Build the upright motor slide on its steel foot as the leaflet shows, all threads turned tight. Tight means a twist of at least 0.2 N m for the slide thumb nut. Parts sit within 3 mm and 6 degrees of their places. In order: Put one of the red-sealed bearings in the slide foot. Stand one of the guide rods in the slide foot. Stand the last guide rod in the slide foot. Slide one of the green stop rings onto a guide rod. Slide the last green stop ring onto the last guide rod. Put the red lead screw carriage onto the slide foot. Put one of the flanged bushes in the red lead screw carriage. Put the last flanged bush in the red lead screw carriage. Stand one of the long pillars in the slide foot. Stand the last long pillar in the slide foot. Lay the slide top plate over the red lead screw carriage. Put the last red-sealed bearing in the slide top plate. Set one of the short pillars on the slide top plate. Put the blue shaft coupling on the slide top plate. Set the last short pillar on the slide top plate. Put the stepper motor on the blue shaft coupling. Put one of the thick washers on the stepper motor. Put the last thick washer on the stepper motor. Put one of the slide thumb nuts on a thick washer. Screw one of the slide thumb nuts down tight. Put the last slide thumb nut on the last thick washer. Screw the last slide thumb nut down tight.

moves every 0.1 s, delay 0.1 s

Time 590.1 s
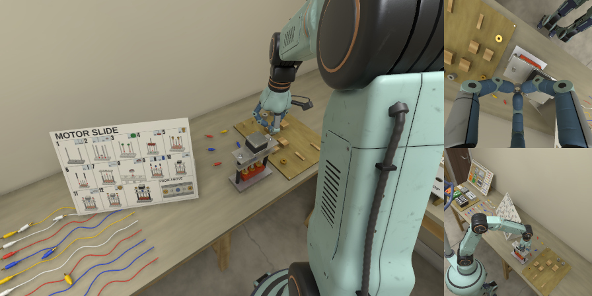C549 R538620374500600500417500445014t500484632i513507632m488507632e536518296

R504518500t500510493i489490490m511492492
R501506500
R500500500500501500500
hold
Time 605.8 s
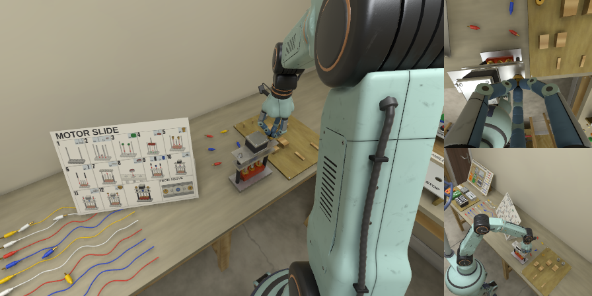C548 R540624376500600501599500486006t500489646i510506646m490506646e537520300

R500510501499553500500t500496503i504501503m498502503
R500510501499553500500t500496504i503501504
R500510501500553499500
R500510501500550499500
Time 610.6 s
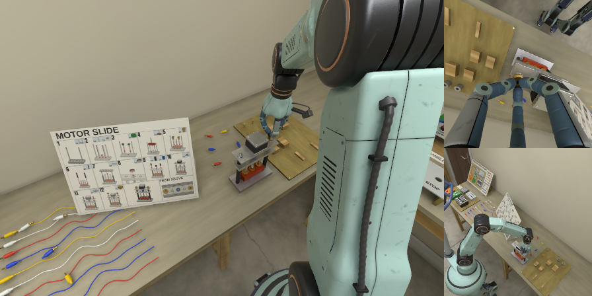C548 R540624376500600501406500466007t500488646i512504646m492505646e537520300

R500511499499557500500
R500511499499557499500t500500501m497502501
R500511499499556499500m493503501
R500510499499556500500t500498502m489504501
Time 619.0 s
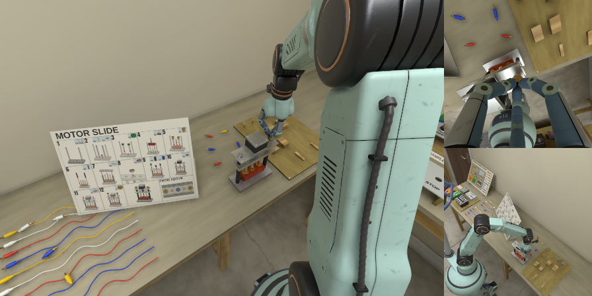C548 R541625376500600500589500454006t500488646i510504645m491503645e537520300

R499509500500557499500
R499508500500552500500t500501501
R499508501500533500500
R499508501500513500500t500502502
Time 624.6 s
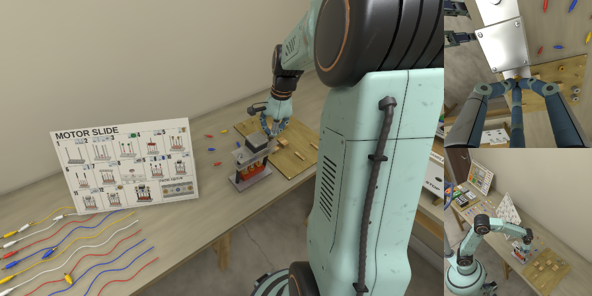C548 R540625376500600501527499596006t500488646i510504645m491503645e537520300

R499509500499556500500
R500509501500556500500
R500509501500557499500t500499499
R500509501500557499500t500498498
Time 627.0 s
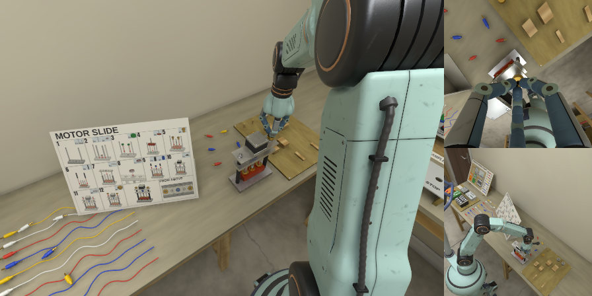C549 R540624376500600500586500448006t500488646i511505646m492504646e537520299

R500500500500445501500
R500500499500445501500
R500500500500445501500
R500500500500444500500
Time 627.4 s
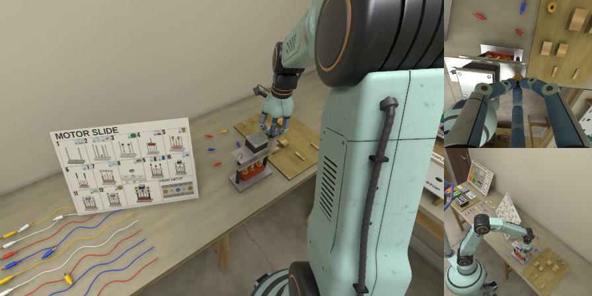C549 R540624375500600500596500529006t500488646i511505646m492504646e537520299

R500500500500445500500
R500500500499444500500
R500500500499445500500
R500501500500445501500
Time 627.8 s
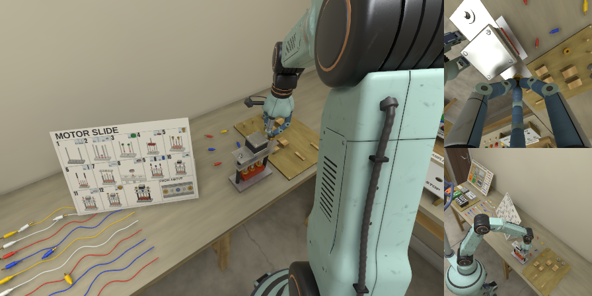C549 R540624376500600500543500590006t500488646i511505646m492504646e537520299

R500501500500444501500
R500500500500444500500
R500500500500445500500
R500500500499445500500
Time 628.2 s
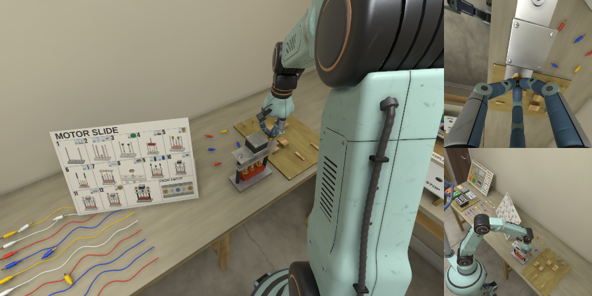C549 R540624376500600500462500592006t500488646i511505646m492504646e537520299

R500500500499445500500
R500500500500445500500
R500500500500445501500
R500500500500445501500
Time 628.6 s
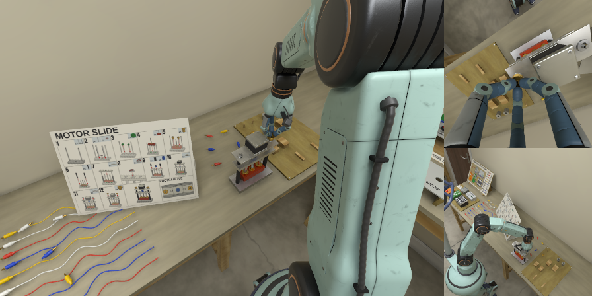C549 R540624376500600500406500534006t500488646i511505646m492504646e537520299

R500500500500445500500
R500500500500446500500
R500500500500445500500
R500501500500444500500
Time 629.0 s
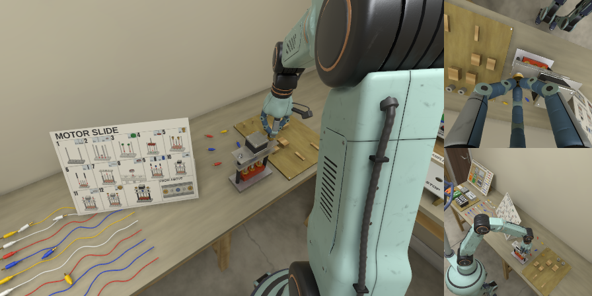C549 R540624376500600500412500453006t500488646i511505646m492504646e537520299

R500500500499445500500
R500502500499448500500
R500509500500467500500
R500515499500493500500
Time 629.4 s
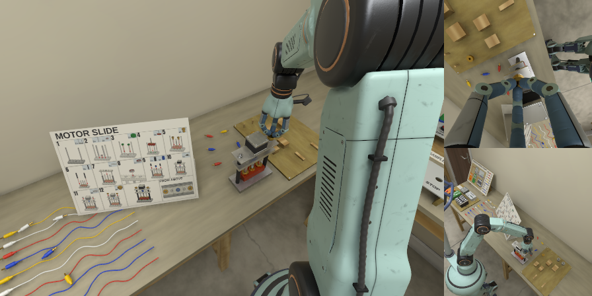C549 R540625376500600500469500405006t500488646i511505646m492504646e537520300

R500514500500522500500
R500513501500544500500t500501501
R500513501500554500500t500502501
R500513500500556500500t500503501
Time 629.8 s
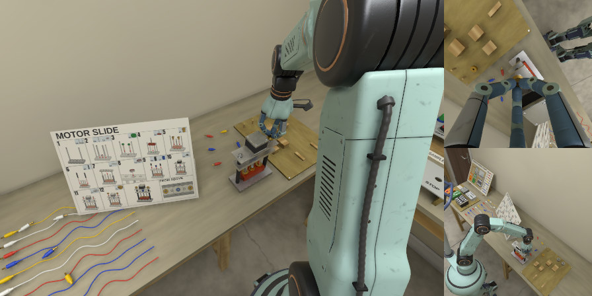C548 R540626376500600501435501424005t500488646i511504645m492503645e537521301

R500513500499557500500
R499513500499556500500
R499513500499556500500
R499513500500557500500
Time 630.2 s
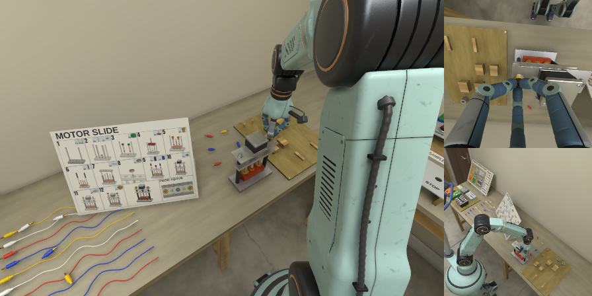C548 R540625376501600501400501496005t500489647i511505645m492504645e537520301

R499513500500557500500
R499513500500557501500
R499513501500557501500
R498513501499556500500
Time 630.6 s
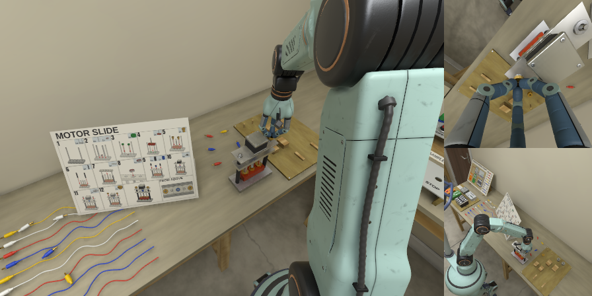C548 R541626376500600501431500572004t500490647i510505645m492504645e537520301

R498513501499557500500
R499513501500557500500
R499513501500557500500
R499513502500556500500
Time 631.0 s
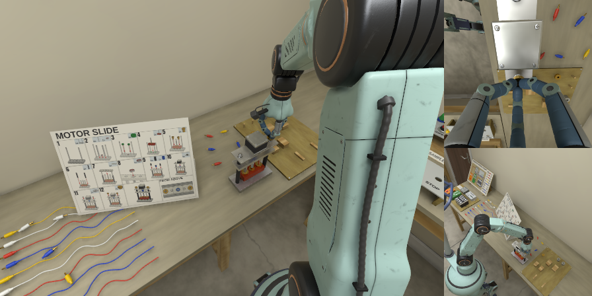C548 R540626376500600500506500600004t500490647i510505645m492504645e537521301

R499513502500557500500
R500513502500557500500
R500513502500558500500
R500513502500557499500
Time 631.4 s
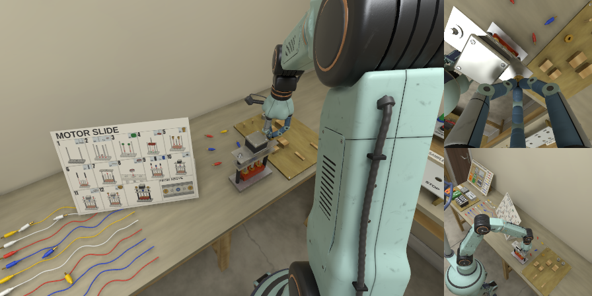C548 R540626376500600500579500562004t500490647i510505645m492504645e537521301

R500513502500556499500
R500513503500557499500t500497500
R501513503500557499500t500495500
R501512502500557499500t500494500
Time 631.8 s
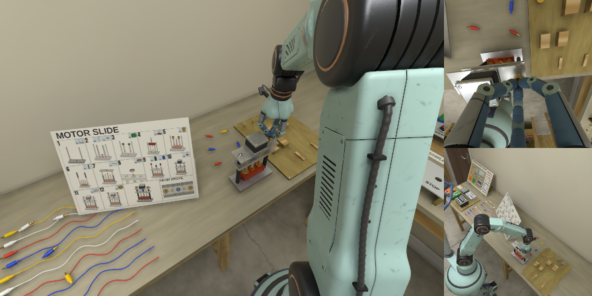C548 R540626376500600500599500484004t500489646i511503645m493504645e537520301

R501512501500558500500t500494500
R500511500500557500500t500494502
R500511500499557500500t500497502
R499511500499553500500t500506501
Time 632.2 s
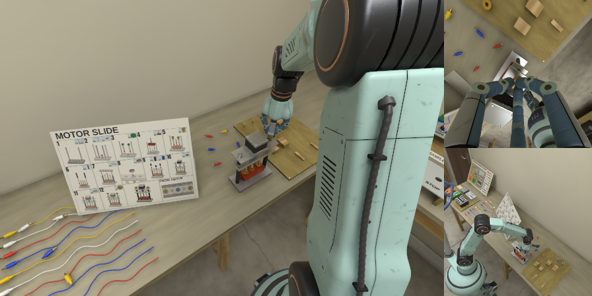C548 R540626376500600501554501416005t500483647i509499643m495503643e537520300

R499510500499533500500t500512499
R500510500499513500500t500515498
Rt500518494
Rt500517492
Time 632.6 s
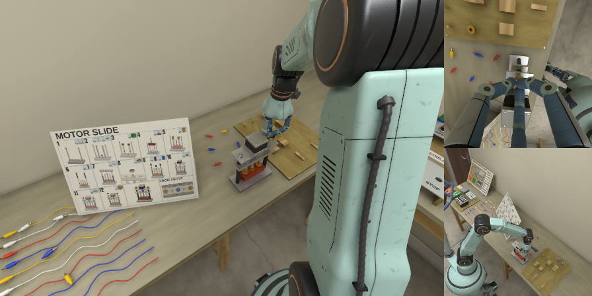C549 R540626376500600501518501402003t500488649i509501644m496506644e537521300

R501510497t500514491
R500503497
R500496497498498499500
R500494497499480500500t500495500
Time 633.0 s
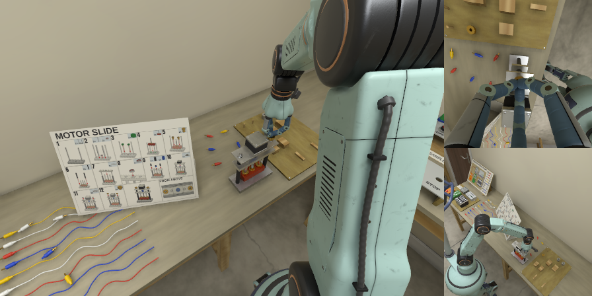C549 R540626376500600500518500402001t500492647i509502645m495506645e537520300

R501496497500462500500t500492500
R501499499500453500500t500493501
R500500501499452500500t500499500
R500500501499451501500t500502500
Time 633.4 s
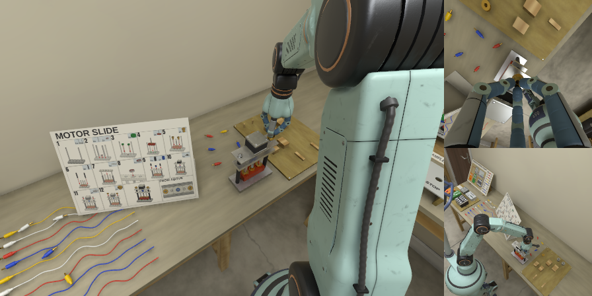C549 R540624376500600500568500427007t500486646i511505646m492504646e537520299

R500501500500451501500
R500501499500451500500
R500500500500450500500
R500500500500451501500
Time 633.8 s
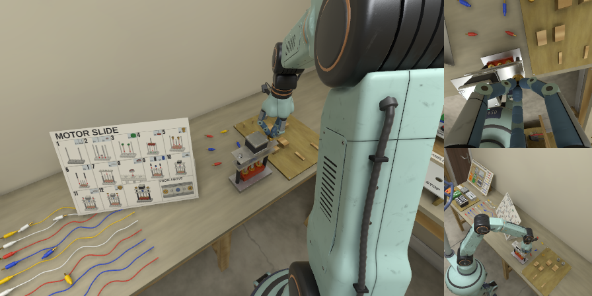C549 R540624375500600500600500492006t500488646i511505646m491504646e537520299

R500500500500451501500
R500500500500451500500
R500500500500451500500
R500501500499451500500
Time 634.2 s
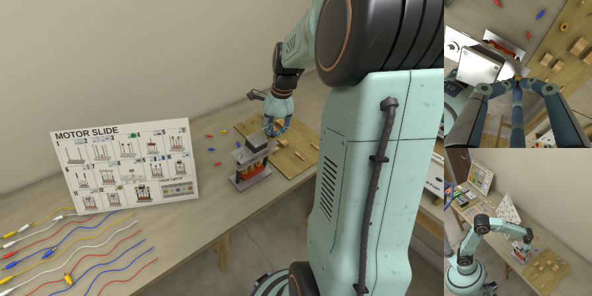C549 R540624376500600500579500561006t500488646i511505646m491504646e537520299

R500501500499451500500
R500500500500450500500
R500502500500454501500
R500511500500471500500
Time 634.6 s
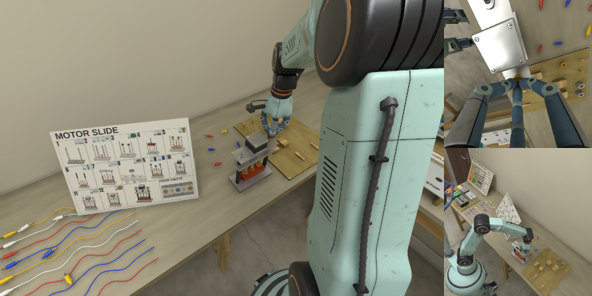C549 R540624376500600500517500599006t500488646i511505646m491504646e537520299

R500519500500494500500
R500517500499519500500
R500517499499539500500t500502501
R499516500499549500500t500503501
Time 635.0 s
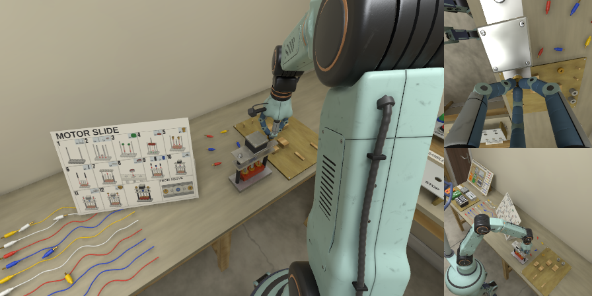C548 R540626376500600501521499598005t500488646i510504645m493504645e537521301

R498516501499551500500
R498516503499550500500
R499516503500550500500
R499516504500552499500
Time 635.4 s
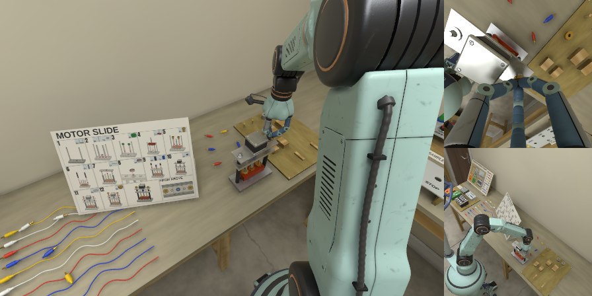C548 R540626376500600500580500560004t500490646i512503645m494504645e537521301

R499516504500552499500
R500516504500551499500
R501516504500551500500
R502516505500551499500
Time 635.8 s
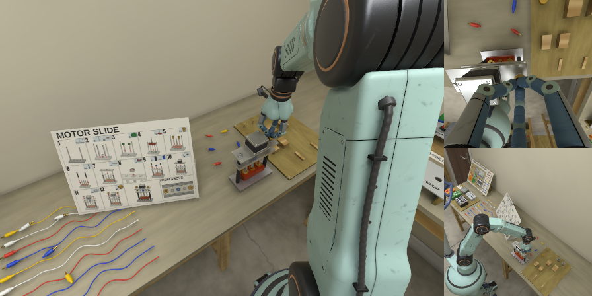C548 R540626376500600501599500489003t500491646i512500644m495507644e537520301

R503516504499551499500
R504516504499552499500
R505516504499552499500
R505516504499551499500
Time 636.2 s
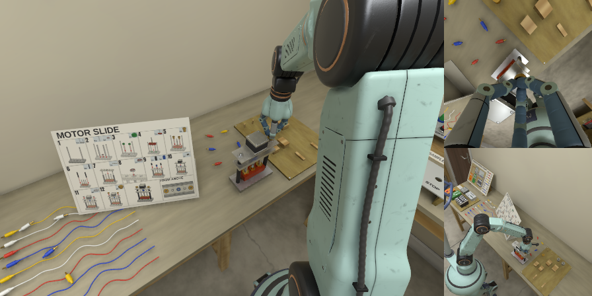C548 R540626376499600501566501425003t500491646i510500644m497509644e537520301

R506515503499548498500
R506515501499531498500
R505515500499512498500
hold
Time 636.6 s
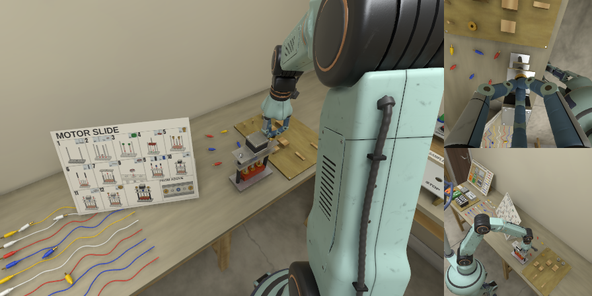C548 R539626376499600501519501402001t500491646i509501644m497507644e537520301

hold
R506507499
R506499499
R505491499
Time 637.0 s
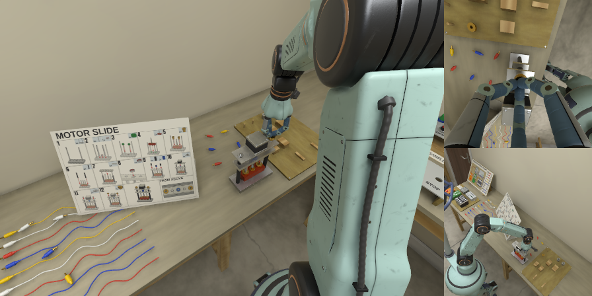C549 R540626376499600501519501402002t500490647i509502645m494505645e537520300

R502485499
R500488500
R499496500500501500500
hold
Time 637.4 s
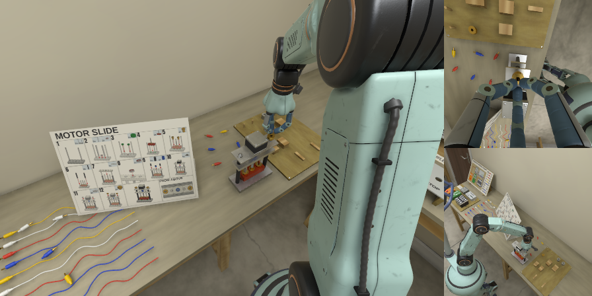C549 R540621376500600500517500402004t500490647i510505646m492504646e537519298

hold
R500494505500490500500t500497498i506504494m493504495
R499490510500477500500t500489491i514509489m486509487
R498496513499467500500t500488487
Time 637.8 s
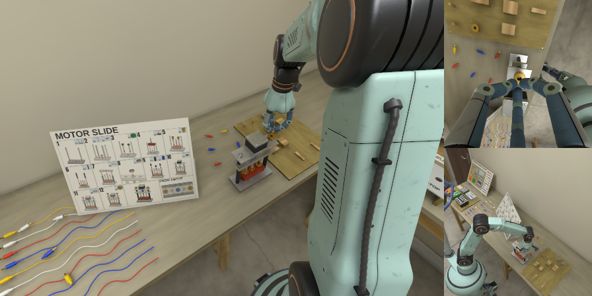C549 R540619377500600500528500404008t500489646i512506643m490505643e537519298

R498506516499461500500t500487490i508505492
R498511518500458500500
R498512517500458501500t500496498
R498512516500457501500t500499498m499501500
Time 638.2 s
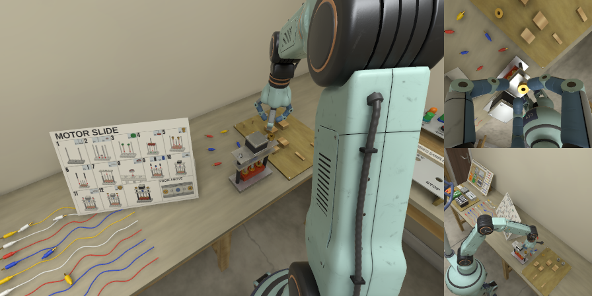C549 R539621384500600500576500435034t500475635i522513633m478512633e537523304

R499512517500457500500t500499499
R498512517501458500500t500499499
R498513517500458501500
R498512517500458501500
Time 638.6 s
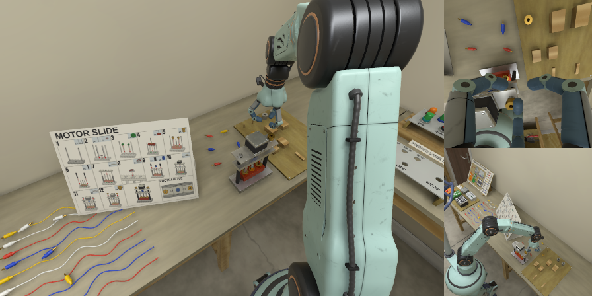C549 R538627391500600500600500494036t500474633i522513633m478513633e537528311

R498512517500457500500
R498511517500457500500
R498512517500457501500
R498512517500458501500
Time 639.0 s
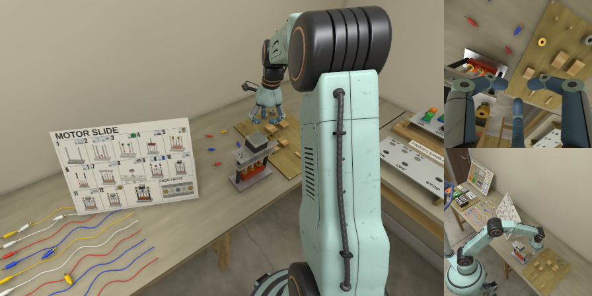C549 R537632399500600499583500555036t500474632i522513633m478513633e537534319

R498512517500458501500
R498512517501458500500
R498512517501457500500
R498512517500457500500
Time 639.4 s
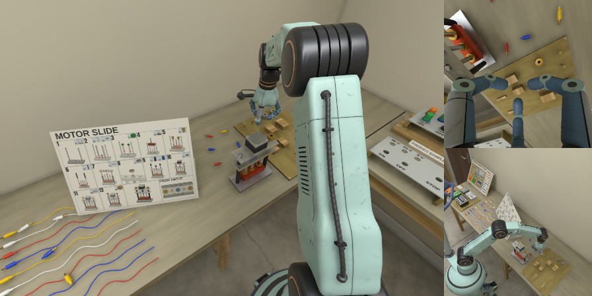C549 R536637406500600500534500594036t500474632i522513633m478513633e537540325

R498512517500457501500
R498513517500458501500
R498515517500458500500
R498519517500458500500
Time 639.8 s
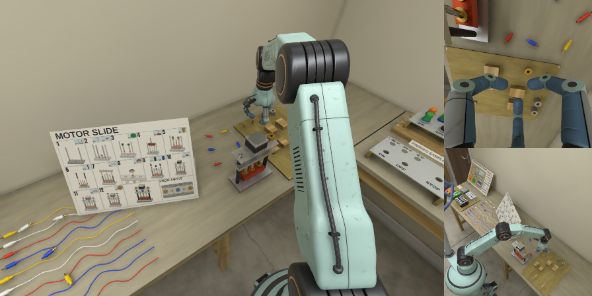C549 R535642414500600500470500595036t500474632i522513633m478513633e537548332

R498523517500458500500
R498529515500460501500
R498535514500464501500
R499535510501476500500
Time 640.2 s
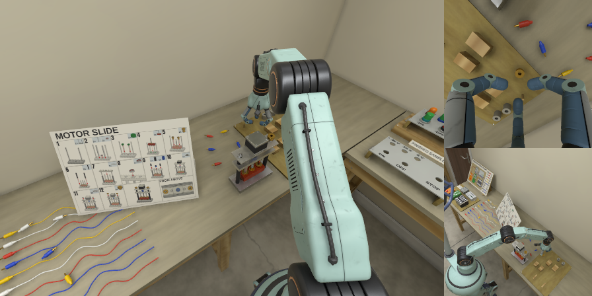C549 R534654421500600499420500561036t500474632i522513633m478513633e536560339

R499531505501487500500
R499518502501494500500
R500507500
hold
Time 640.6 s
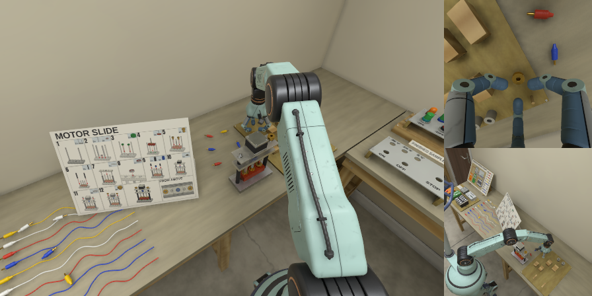C549 R534664423500600500411500545036t500474632i522513633m478513633e536569342

hold
hold
hold
R500508500
R499516500
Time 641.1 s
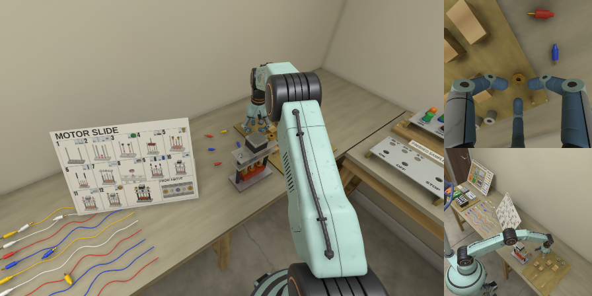C549 R534665423500600500411500545036t500474632i522513633m478513633e536569342

R499520500
R499519500
R500515500
R500511499
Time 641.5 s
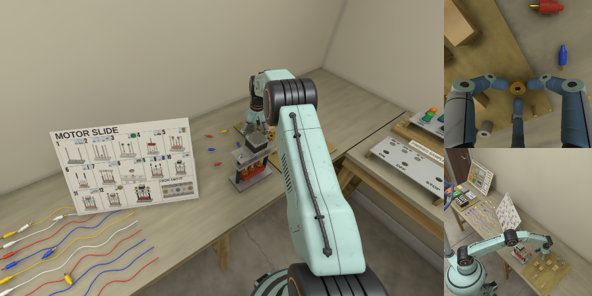C549 R534673423500600500411500545036t500474632i522513633m478513633e536573344

R500505500
hold
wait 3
Rt500505500i495498500m505497500
hold
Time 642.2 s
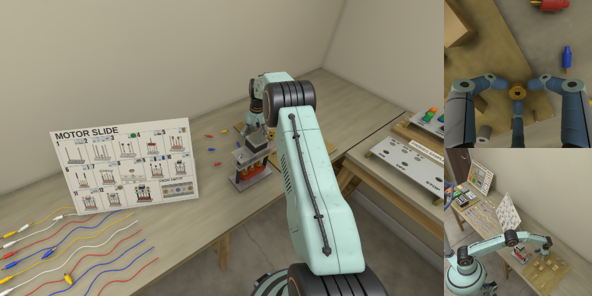C549 R534675423500600500411500545036t500474632i522513633m478513633e536574345

Rt500505500i496498500
Rt500503500i496497500m505497500
Rt500503500i496497500m505497500
Rt500503500i496497500m505497500
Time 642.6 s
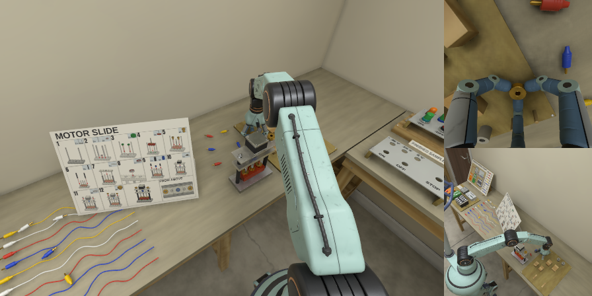C549 R534675423500600500411500545023t500479633i517510633m484510633e536574345

Rt500501499i497498498m503498498
R500501500t500505496i492496493m508495493
Rt500509493i487493489m513493489
Ri486493490m513493490
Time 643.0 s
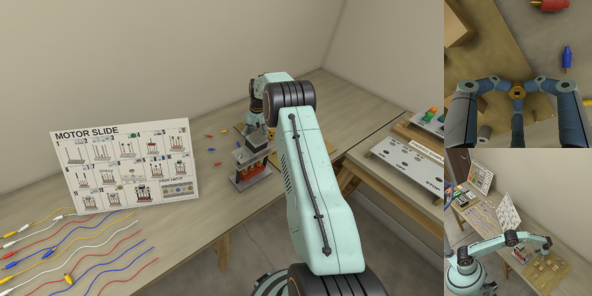C549 R534675423500600500411500545020t500480632i516509632m485508632e536574345

R500499500i487493492
R500493500
R500486500i488493492
R500474499
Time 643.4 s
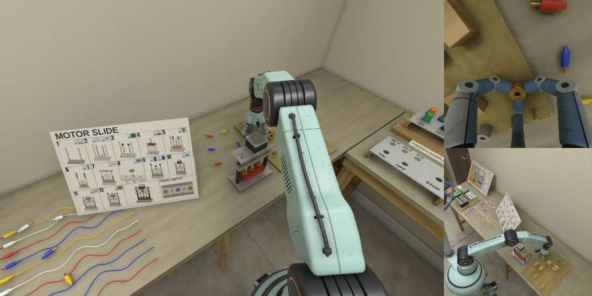C549 R534673423500600500411500545019t500481631i515509631m486508632e536574344

R498463497
R495455492
R491453487
R485454480
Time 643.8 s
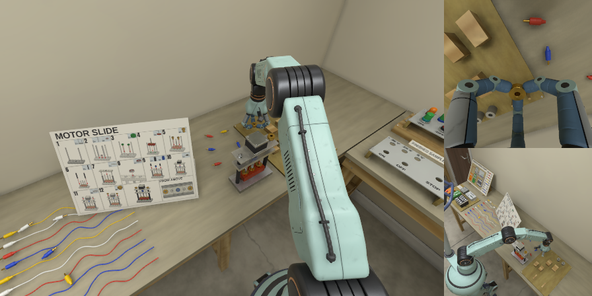C549 R532657420500600501411500545019t500481631i515508631m486508632e535564340

R481458474
R478464468
R476469464
R476471463
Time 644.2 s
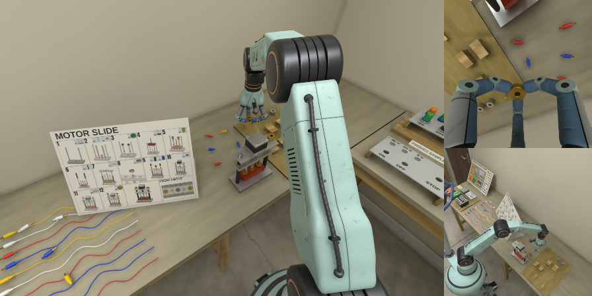C549 R524639408500600501411500545019t500481631i515508631m486508632e532546329

R477471461
R481472459
R486472457
R491472456
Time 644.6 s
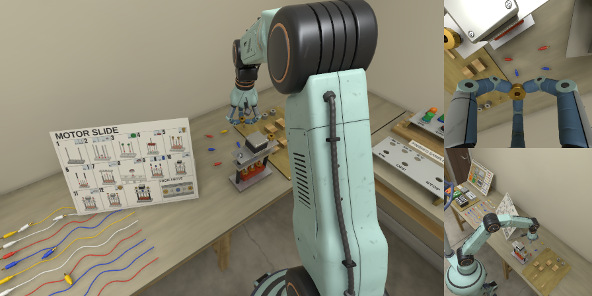C549 R515627391500600501411500545019t500481631i515508631m486508632e528531314

R495472455
R497474455
R498479455
R499496458
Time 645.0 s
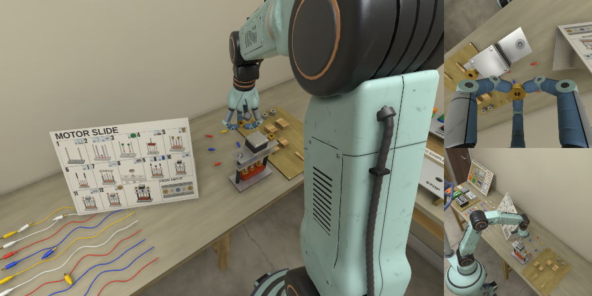C549 R513615371500600501411499545019t500481631i515508631m486508632e530519295

R499514464
R499526479
R499528491
R500519498
